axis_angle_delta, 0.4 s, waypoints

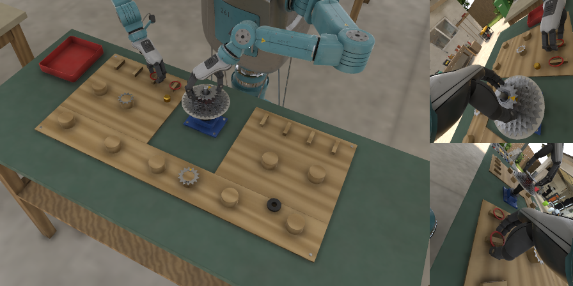R 455 -124 24, 1 1 -100, 26 96 1, 38, tips 15 20 124, 24 73 125, 6 73 125. L 501 138 135, 2 0 -100, -82 57 -1, 67, tips 16 -5 124, 24 -87 126, 6 -87 126. Base. Camera 1160 662 960, -50 -36 -79, -61 79 2

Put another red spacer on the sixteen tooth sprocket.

right position: 0.0 0.0 4.0; gripper: 2.3; thumb: 0.0 0.3 0.0; index: 0.0 0.0 0.0; middle: 0.0 -0.2 0.0
left rotation: 0.78 0.26 -0.57 0.1; gripper: 7.3; thumb: 0.0 0.4 0.0; index: 0.0 -0.4 0.0; middle: 0.0 -0.3 0.0
base: 0.0 0.0 0.0
